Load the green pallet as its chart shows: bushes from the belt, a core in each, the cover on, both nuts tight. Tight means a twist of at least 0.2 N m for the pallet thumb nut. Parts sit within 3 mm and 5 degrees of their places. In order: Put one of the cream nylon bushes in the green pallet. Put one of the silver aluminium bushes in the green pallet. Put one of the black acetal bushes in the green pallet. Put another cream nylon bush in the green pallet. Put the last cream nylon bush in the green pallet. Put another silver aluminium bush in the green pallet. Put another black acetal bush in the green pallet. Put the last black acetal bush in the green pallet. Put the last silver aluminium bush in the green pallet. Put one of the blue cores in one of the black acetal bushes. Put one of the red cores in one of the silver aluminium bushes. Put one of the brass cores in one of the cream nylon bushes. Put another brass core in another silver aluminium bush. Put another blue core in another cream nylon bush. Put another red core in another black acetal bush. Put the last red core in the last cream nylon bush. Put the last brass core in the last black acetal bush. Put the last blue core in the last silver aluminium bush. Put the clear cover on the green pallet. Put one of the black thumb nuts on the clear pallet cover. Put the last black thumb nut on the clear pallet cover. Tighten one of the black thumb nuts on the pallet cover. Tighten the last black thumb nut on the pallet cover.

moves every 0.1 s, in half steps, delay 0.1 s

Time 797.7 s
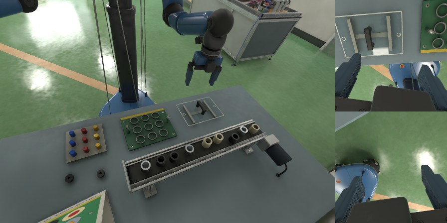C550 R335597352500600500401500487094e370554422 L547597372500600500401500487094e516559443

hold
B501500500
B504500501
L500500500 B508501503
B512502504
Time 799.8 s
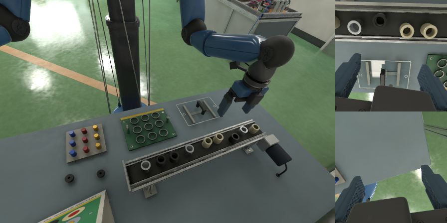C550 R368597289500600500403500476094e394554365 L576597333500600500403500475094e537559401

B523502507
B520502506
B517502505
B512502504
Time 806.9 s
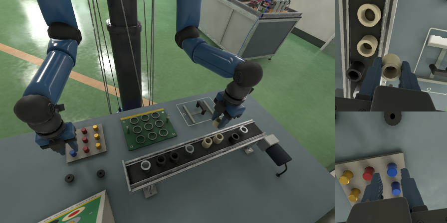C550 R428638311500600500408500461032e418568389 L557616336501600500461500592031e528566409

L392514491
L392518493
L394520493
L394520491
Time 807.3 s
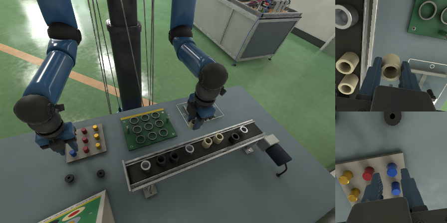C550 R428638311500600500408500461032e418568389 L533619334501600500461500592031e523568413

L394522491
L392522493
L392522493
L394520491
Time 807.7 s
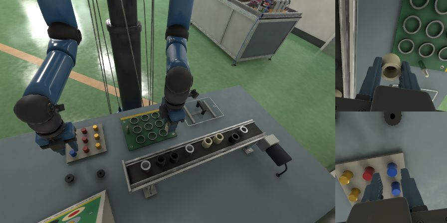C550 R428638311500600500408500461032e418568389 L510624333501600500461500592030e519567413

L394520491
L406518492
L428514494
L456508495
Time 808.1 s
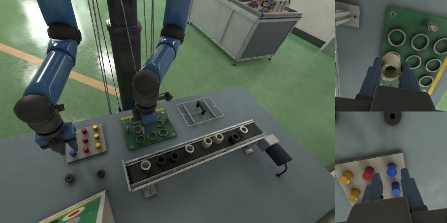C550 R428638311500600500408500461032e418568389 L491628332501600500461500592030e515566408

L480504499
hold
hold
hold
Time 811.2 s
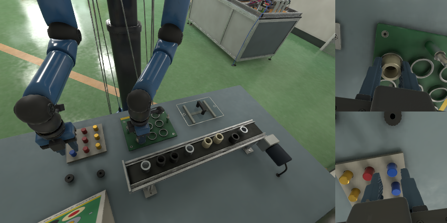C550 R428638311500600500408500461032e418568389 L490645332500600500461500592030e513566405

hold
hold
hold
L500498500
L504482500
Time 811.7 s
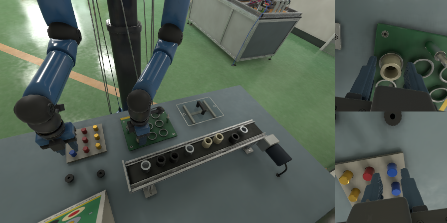C550 R428638311500600500408500461032e418568389 L490645332500600500461500592046e513566405

L512462502
L540452503
L572452504
L590458504
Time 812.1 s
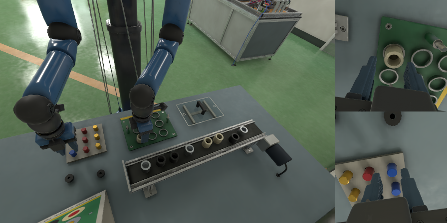C550 R428638311500600500408500461032e418568389 L496637332500600500461500592046e516567410

L598464503
L600468503
L600468503
L600468503
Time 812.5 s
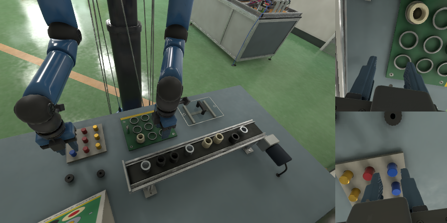C550 R428638311500600500408500461032e418568389 L517629333499600500461500592046e520568413

L600468503
L602468503
L602470503
L604474503
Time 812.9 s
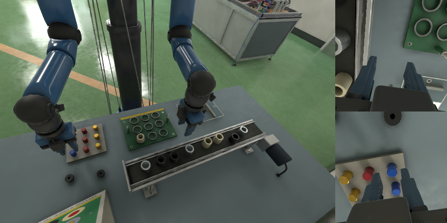C550 R428638311500600500408500461032e418568389 L539622333499600500461500592046e524567411

L604478505
L604486505
L606490503
L606492503
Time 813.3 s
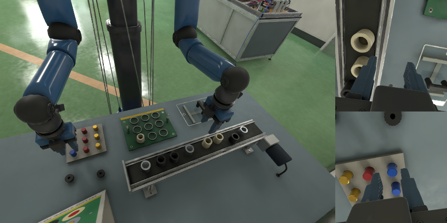C550 R428638311500600500408500461032e418568389 L562618334499600500461500592046e531565406

L604492503
L604494503
L602494503
L584494504
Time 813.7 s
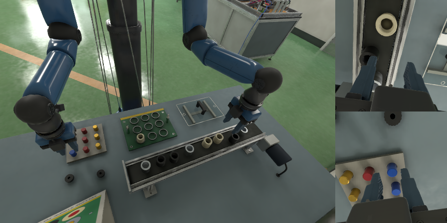C550 R428638311500600500408500461032e418568389 L588617335499600500461500592046e542562400

L562494502
L534496501
hold
hold
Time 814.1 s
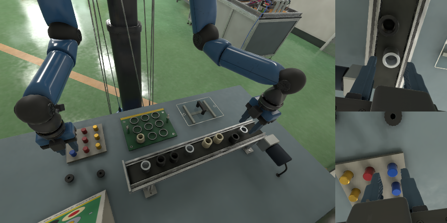C550 R428638311500600500408500461032e418568389 L597616335499600500461500592046e546559397

hold
L500500500
L500508500
L500530500
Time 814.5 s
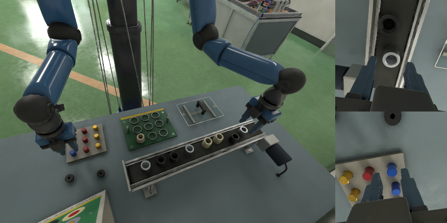C550 R428638311500600500408500461032e418568389 L597616335500600500461500592046e546559397

L500544500
L500538500
L500524500
L500512500
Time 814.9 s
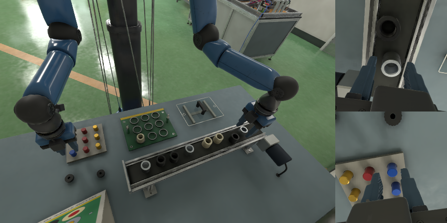C550 R428638311500600500408500461032e418568389 L597624335500600500461500592046e546559397

hold
hold
L498498500500500500460
L498498502500500500460
L500500500500500500460
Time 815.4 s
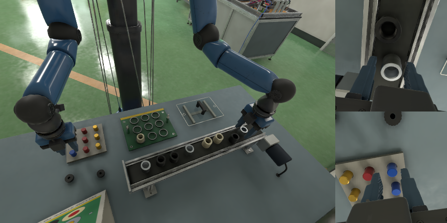C550 R428638311500600500408500461032e418568389 L597625335500600500461500592046e546559397

L500500500
L500498500500500500460
hold
hold
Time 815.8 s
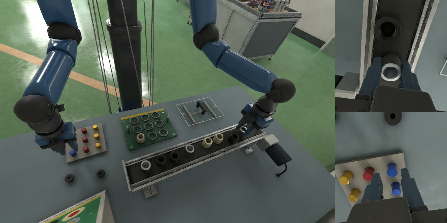C550 R428638311500600500408500461032e418568389 L597625335500600500461500592031e546559397

L498480500
L494458500
L470452501
L440460502
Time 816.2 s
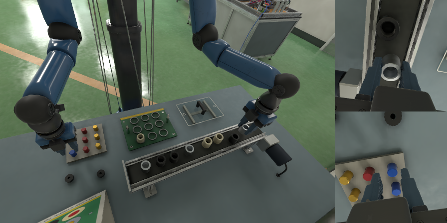C550 R428638311500600500408500461032e418568389 L592617335500600500461500592031e544560398

L414476502
L400490503
L394498503
L394502503
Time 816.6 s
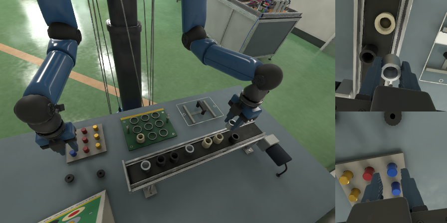C550 R428638311500600500408500461032e418568389 L570615336500600500461500592031e534565405

L396506503
L396510503
L396516501
L396520501
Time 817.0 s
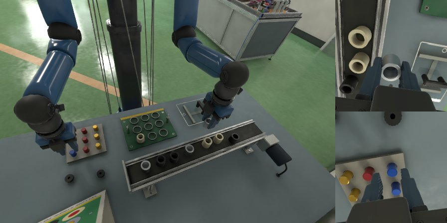C550 R428638311500600500408500461032e418568389 L547617336500600500461500592031e526567412

L396522501
L396524501
L398526503
L398526503
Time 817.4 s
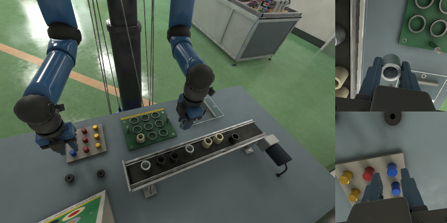C550 R428638311500600500408500461032e418568389 L527622336500600500461500592031e521568416

L398526501
L400524501
L418520500
L440514500
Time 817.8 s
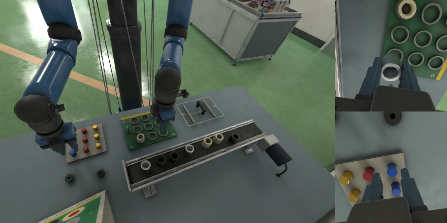C550 R428638311500600500408500461032e418568389 L505628337500600500461500592031e519568416

L466508501
L488502500
hold
hold
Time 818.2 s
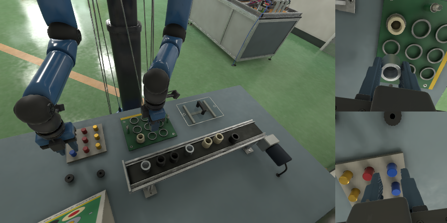C550 R428638311500600500408500461032e418568389 L502628337500600500461500592031e518568415

L500520500
L500540498
L500554500
L500560500
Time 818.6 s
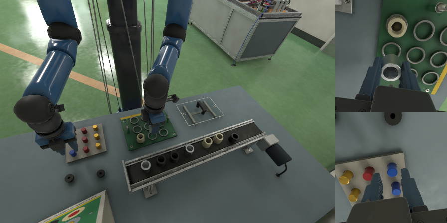C550 R428638311500600500408500461032e418568389 L502638337500600500461500592031e518568415

L500548500
L500530500
L500520502
L500516502
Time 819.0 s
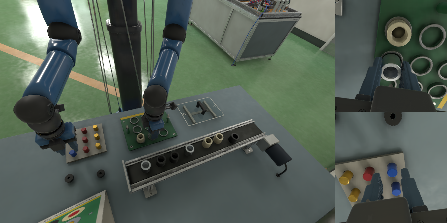C550 R428638311500600500408500461032e418568389 L502644337500600500461500592031e517568413

L500510500
hold
hold
L500500500500500500515
hold
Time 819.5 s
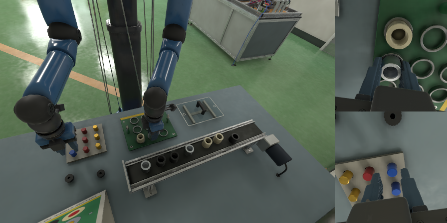C550 R428638311500600500408500461032e418568389 L502646337500600500461500592034e517567413

hold
hold
L502494500
L506476500
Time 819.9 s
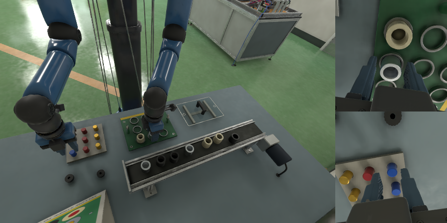C550 R428638311500600500408500461032e418568389 L502645337500600500461500592046e517568413

L516456500
L544446495
L572446492
L588450490
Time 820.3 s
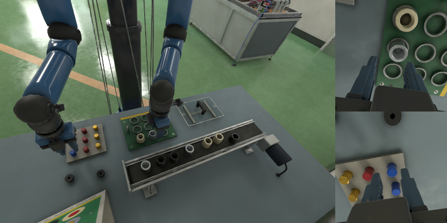C550 R428638311500600500408500461032e418568389 L512634336500600500461500592046e519568415

L596456488
L598458487
L596458488
L598460487
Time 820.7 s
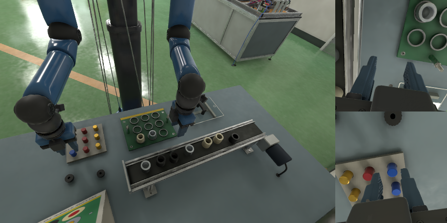C550 R428638311500600500408500461032e418568389 L533625333499600500461500592046e523567412

L598464487
L600472487
L602478487
L604486487
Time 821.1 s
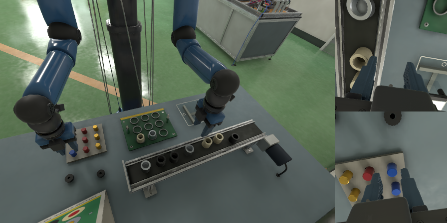C550 R428638311500600500408500461032e418568389 L554618330499600500461500592046e529566405

L604490485
L604492485
L600492487
L580492492
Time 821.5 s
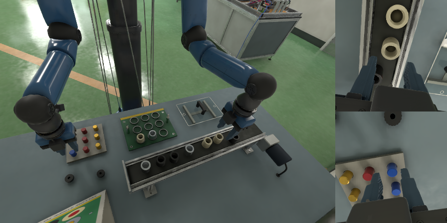C550 R428638311500600500408500461032e418568389 L580616327499600500461500592046e538561397

L556494495
L528496497
hold
hold
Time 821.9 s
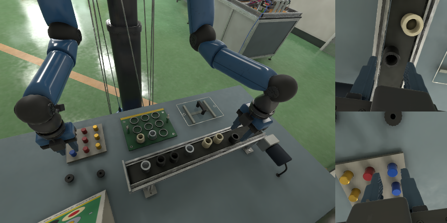C550 R428638311500600500408500461032e418568389 L585616326499600500461500592046e542559394

L498500500
L498504500
L498524500
L498542500500498498500
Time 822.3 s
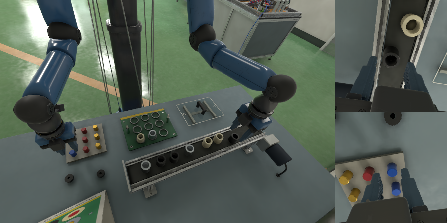C550 R428638311500600500408500461032e418568389 L585620326500600500461500592046e542559394

L500540500
L500530500
L500516500
hold
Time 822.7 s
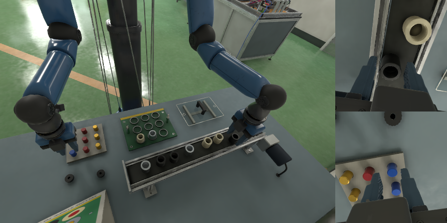C550 R428638311500600500408500461032e418568389 L584625326501600500460500592046e542559394

hold
L500498500500500500460
L500498500500500500460
L500500500500500500460
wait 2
L500498500500500500468
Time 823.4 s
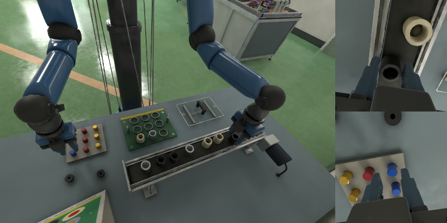C550 R428638311500600500408500461032e418568389 L584625326501600500460500592031e542559394

L500494500
L498472500
L494452502
L474454507
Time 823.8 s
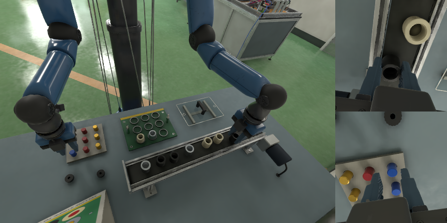C550 R428638311500600500408500461032e418568389 L584621326501600500460500592031e541560394

L452468511
L424482518
L401494523
L391502525
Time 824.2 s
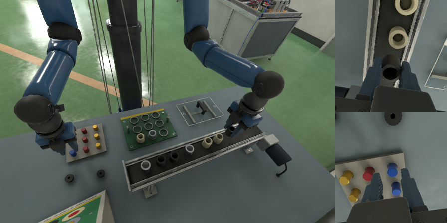C550 R428638311500600500408500461032e418568389 L568615330501600500460501592031e533564402

L391506525
L393512525
L393520525
L395530525
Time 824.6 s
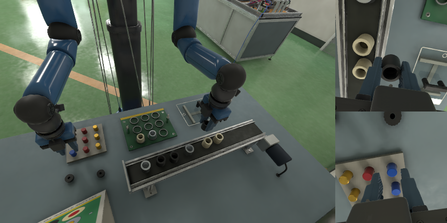C550 R428638311500600500408500461032e418568389 L544617335501600500460500592031e524567412

L397536523
L397538523
L403536523
L420530518
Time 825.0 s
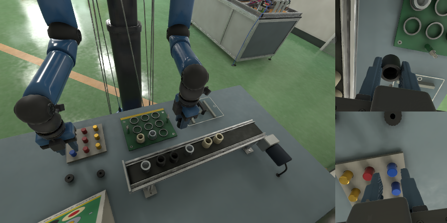C550 R428638311500600500408500461032e418568389 L522625340501600500460500592031e521568420

L442522514
L470512507
L490506502
hold
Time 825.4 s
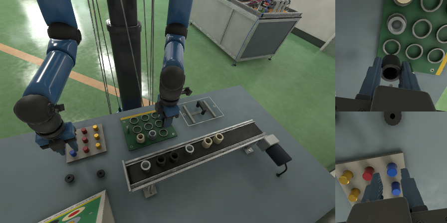C550 R428638311500600500408500461032e418568389 L514628342501600500460500592031e520569422

hold
L502518500
L502540500500502500500
L500554500498502502500
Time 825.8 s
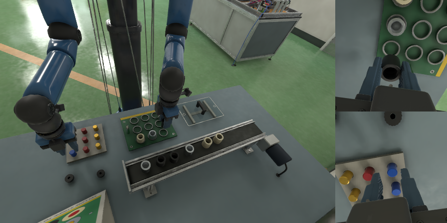C550 R428638311500600500408500461032e418568389 L515632342501600500461500592031e520569421

L500558500
L500546500
L500530500
L500520500
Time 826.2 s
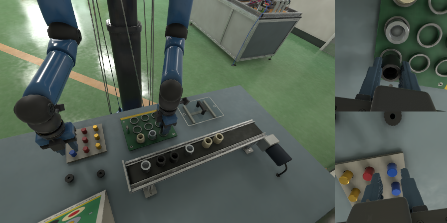C550 R428638311500600500408500461032e418568389 L515643342500600500461500592031e520569421

L500516500
L500510500
hold
hold
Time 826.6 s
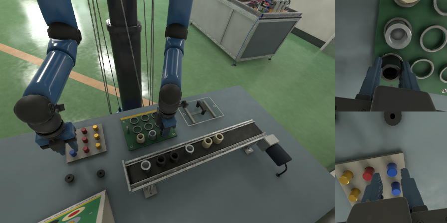C550 R428638311500600500408500461032e418568389 L515646342500600499461500592031e520568420

hold
L500498500500500500516
hold
hold
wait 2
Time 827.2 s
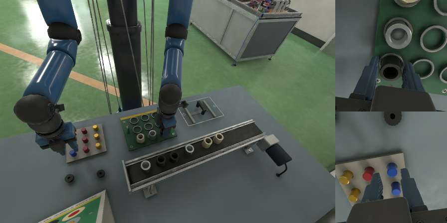C550 R428638311500600500408500461032e418568389 L515646342500600499461500592047e520568420

hold
L502488500
L506466498
L524448493
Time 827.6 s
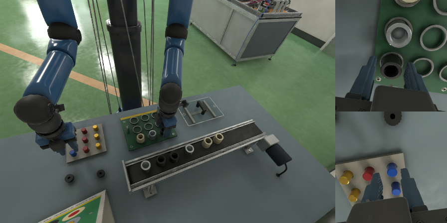C550 R428638311500600500408500461032e418568389 L515642342500600499461501592047e520569421

L550440485
L569440478
L581444474
L585448474
